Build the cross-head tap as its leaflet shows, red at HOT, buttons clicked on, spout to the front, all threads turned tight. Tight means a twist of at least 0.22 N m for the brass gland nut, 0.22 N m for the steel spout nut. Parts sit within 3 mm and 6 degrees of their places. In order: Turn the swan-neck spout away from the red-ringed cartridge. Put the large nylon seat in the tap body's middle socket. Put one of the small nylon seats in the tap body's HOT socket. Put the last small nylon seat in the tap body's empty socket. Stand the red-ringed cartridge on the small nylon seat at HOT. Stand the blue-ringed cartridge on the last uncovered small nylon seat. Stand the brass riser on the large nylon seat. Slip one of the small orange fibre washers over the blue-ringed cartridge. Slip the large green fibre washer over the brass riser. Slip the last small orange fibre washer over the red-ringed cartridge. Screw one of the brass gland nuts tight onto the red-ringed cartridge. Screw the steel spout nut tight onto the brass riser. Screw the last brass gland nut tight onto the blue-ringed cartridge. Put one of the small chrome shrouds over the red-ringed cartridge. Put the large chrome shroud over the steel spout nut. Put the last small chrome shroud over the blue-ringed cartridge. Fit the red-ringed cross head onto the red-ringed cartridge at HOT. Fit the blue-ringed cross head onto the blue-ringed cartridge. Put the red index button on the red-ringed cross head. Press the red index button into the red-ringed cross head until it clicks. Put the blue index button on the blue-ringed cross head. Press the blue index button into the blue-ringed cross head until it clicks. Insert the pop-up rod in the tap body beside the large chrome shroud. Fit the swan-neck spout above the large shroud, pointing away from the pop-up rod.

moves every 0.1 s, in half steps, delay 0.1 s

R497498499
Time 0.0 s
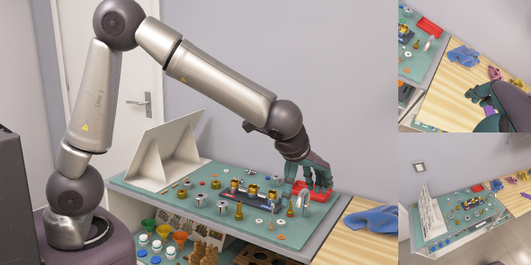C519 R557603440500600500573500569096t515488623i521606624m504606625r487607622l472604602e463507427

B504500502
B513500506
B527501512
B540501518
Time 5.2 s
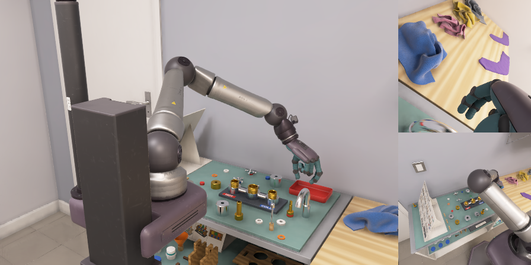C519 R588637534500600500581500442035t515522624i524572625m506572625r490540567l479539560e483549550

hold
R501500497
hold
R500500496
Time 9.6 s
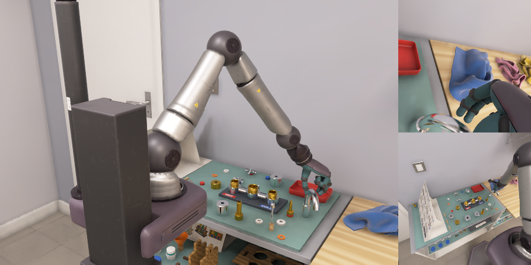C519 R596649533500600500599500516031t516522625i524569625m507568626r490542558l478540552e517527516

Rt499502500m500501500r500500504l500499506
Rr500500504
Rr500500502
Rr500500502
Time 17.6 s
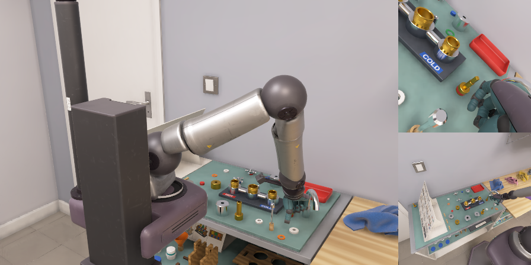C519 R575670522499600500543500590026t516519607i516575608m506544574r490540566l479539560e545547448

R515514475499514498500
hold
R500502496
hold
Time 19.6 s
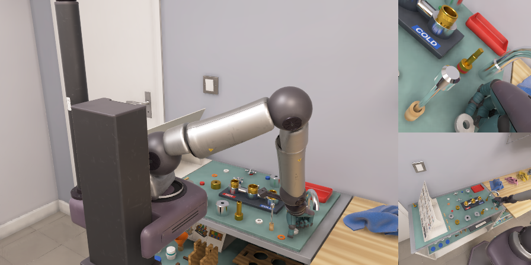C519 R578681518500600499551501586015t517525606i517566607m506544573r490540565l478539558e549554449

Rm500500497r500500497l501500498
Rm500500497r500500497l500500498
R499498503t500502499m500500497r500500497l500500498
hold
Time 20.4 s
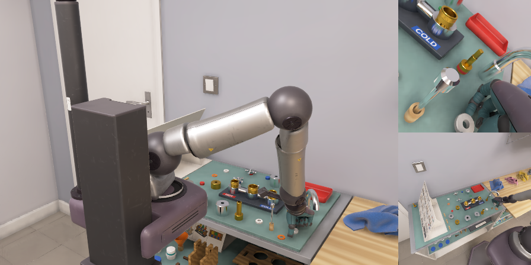C519 R578680518500600499550501586014t518526606i517566608m506544566r490541559l479540553e549554450

R497486499
R497464499
R496438502
R493406512
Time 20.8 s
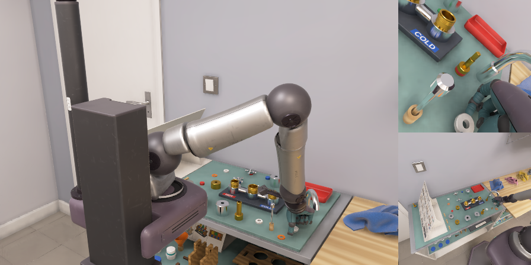C519 R578677518500600499551500586014t518526607i517566608m506545564r490542557l478541552e549552450

R485386528500502500500
R470386557
R456404584500504500500
R444434609501504502500
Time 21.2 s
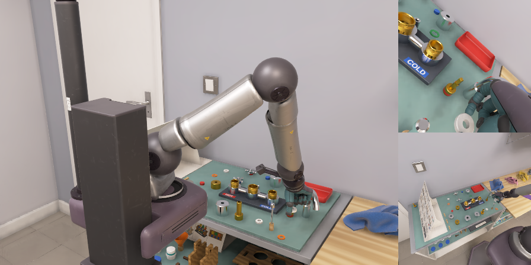C519 R575660524500600500551500586014t518526606i517566608m506545564r490542557l478541552e541538452

R438462624501506502500
R436484629500506500500
R433496633500506500500
R433500633499506498500
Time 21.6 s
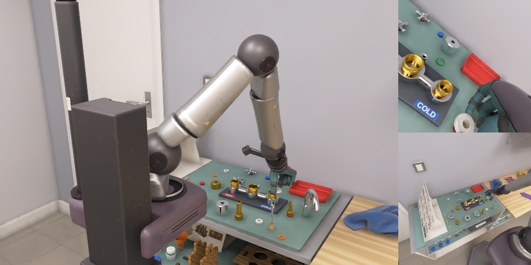C519 R566654543499600500554501584014t518526606i517566608m506545564r490542557l478541552e535527474

R433504633500506500500
R435512627501506497500
R441524616502506499500
R454540585
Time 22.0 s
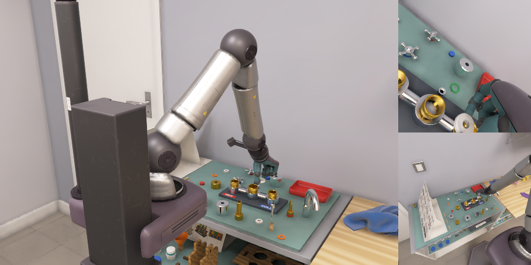C519 R555655565499600500557501582014t518526606i517566608m506545564r490542557l478541552e526525501

R474548551e494538570
R487540520e508532539
Re509518518
hold
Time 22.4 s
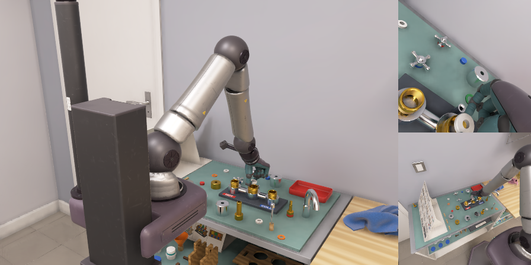C519 R551662574499600500558500581014t518526606i517566608m506545564r490542557l478541552e522530515

hold
hold
hold
hold
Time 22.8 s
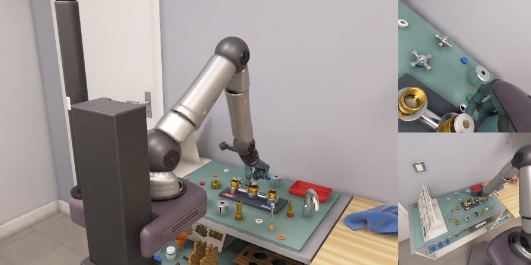C519 R551663574500600500558500581014t518526606i517566608m506545564r490542557l478541552e523531516

R501498497
R503498496
hold
hold
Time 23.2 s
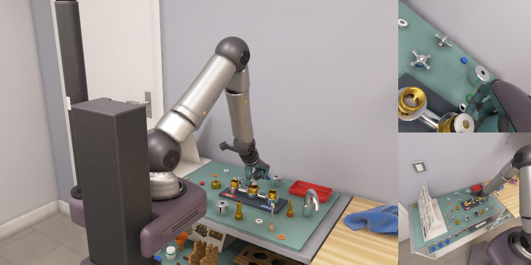C519 R551663574500600500558500581014t518526606i517566608m506545564r490542557l478541552e523531515

hold
hold
R499502498
R500504496
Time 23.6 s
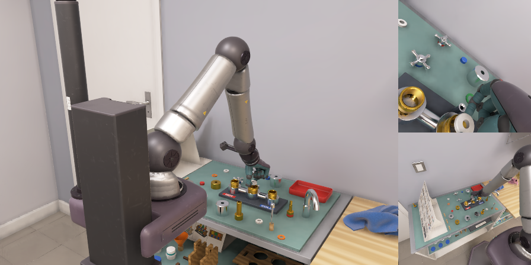C519 R551663574500600500558500581014t518526606i517566608m506545564r490542557l478541552e523531515

R500510496
R500514496t499501499i501496498r500501500e509512505
R499514498t499500500i500499500r500501500e509512505
R499510498t500499500i500501500r500499500e506510504
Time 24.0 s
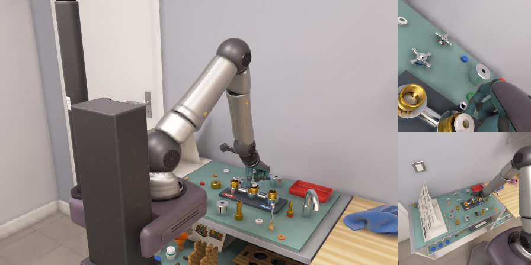C519 R551665574500600500558500581015t518526606i518566608m506545564r490542557l478541552e524532516

Rt500497500i499503500r500499500e504506503
Rt500495500i500505500
Rt499494500i499507500m500499504r500500503l500499502
Rt499497500m500499507r500500504l501498505
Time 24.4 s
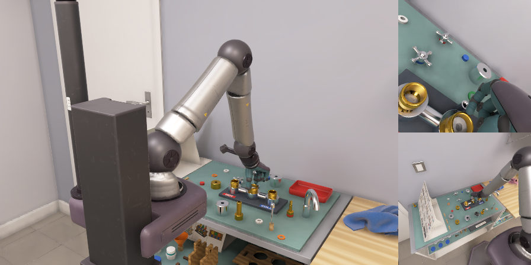C519 R551666574500600500558500581021t517522607i517571608m506545564r490541558l478541553e525533516

Ri499502500m500499507r500499503
Rt500501500m500500505r500500502l500500503
R497488504t500502499i500498499m500500503r500499504l500500503
R495470509t500505499i501496499m500500499r500500502l501500500
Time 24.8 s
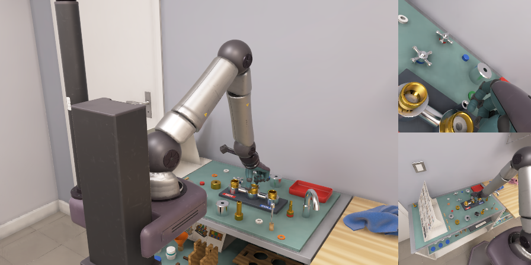C519 R551666574500600500558500581024t517520607i516574608m506543572r490541562l478540558e525533516

R488464535t500502500i500499500m500500501r500500503l501499501
R478478569t500500501m500500502
R468496603l500500501
R459510620t500499500
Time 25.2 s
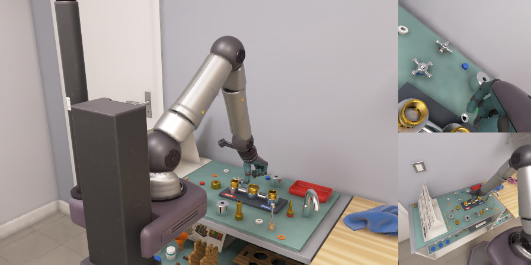C519 R549661580499600500558500581021t517522607i517572607m506543574r490540566l479539559e520531518

R458514628499500498500
R458514628
R458514628
R458514628
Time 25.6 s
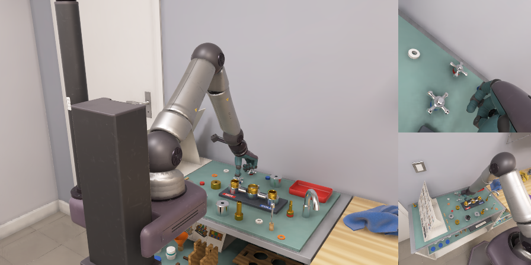C519 R543664601500600499558501581021t516522606i517573607m506543575r490540566l479539559e506537535

R458516628
R459516629
R458516628
R459514625e408606558
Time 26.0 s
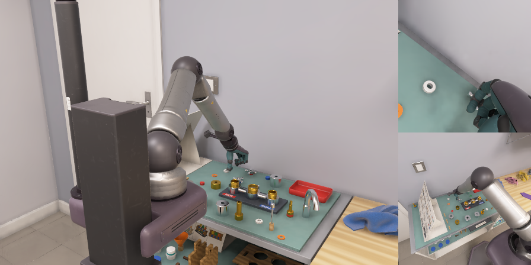C519 R536667623500600499558501581021t516522606i517573607m506543575r490540566l479539559e489548548

R464520604
R473530573
R484532539
R494522514
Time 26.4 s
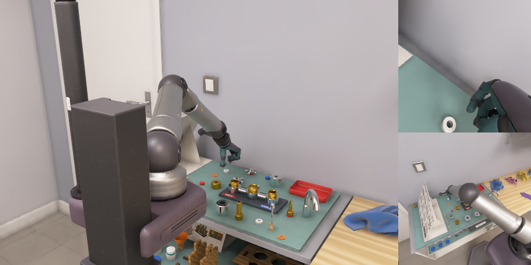C519 R530671639500600499558501581021t516522606i517573607m506543575r490540566l479539559e477564557

hold
hold
hold
hold
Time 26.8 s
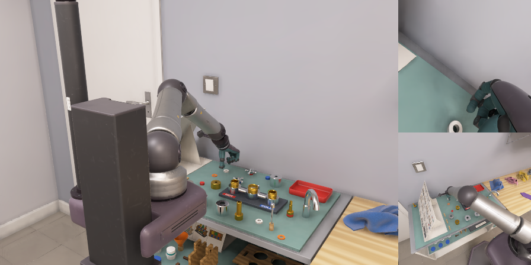C519 R530673641500600500558500581021t516522606i517573607m506543575r490540566l479539559e476568558

hold
R501514497
R501528497
R501538497
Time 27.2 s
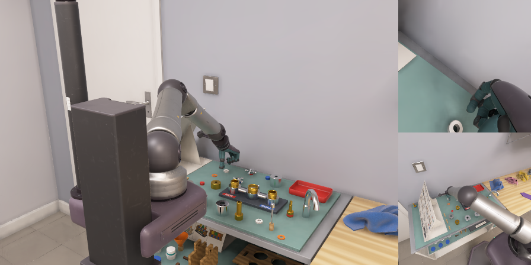C519 R530674641500600500558500581021t516522606i517573607m506543575r490540566l479539559e476568558

R500536496t501505500i501495500
R501524497
R500514496i501495500
R501506497i500495500
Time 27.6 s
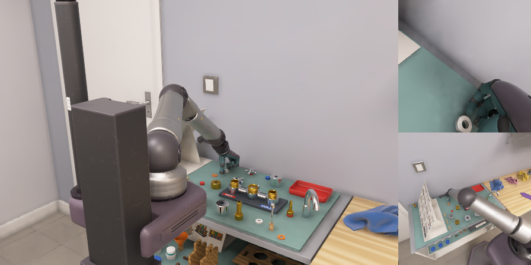C519 R530680640500600500558500581015t517526607i517568607m506543575r490540566l479539559e477573559

Rt500501500i500495500
Rt500502500i500495500
Rt500503500i501495500
Rt500500499i500499499
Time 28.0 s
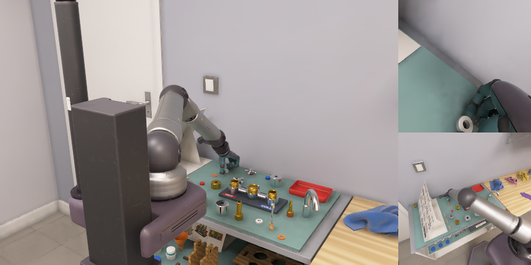C519 R530680641500600500558500581011t517527607i518564608m506543574r490540566l479539559e477573559

Rt500502498i500497498m500500497r500500498l500500498
Rt500503498r500500497
Rt500504499m500500497r500500497l501500497
R501496497i501496499m500500497r500500497
